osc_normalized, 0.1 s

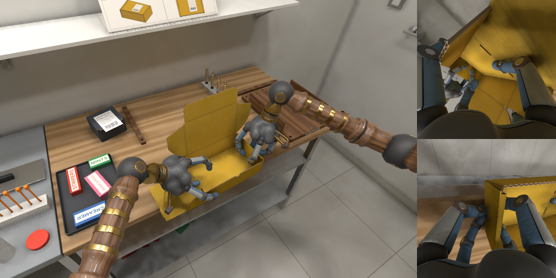R 715 -130 879, -1 27 -96, 67 72 19, 18, tips 0 -11 173, 28 0 172, 0 27 173, -10 -1 173. L 709 95 890, 3 -77 -63, -2 63 -77, 54, tips 0 31 178, 88 0 179, 0 -42 179, -93 6 179. Base. Camera 263 338 1607, 60 -36 -72, -49 -87 3

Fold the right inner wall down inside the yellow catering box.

[0.002, 0.000, 0.001, 0.031, -0.002, -0.004, 0.97, 0.000, 0.000, 0.000, -0.003, 0.009, -0.004, 0.009, -0.006, -0.007, 0.000, 0.000, 0.000, 0.000, 0.000, 0.000, 0.000, 0.000, 0.000, 0.33, 0.000, 0.000, 0.000, 0.000, 0.000, 0.000, 0.000, 0.000, 0.000, 0.000, 0.000, 0.000, 0.000, 0.000, 0.000]
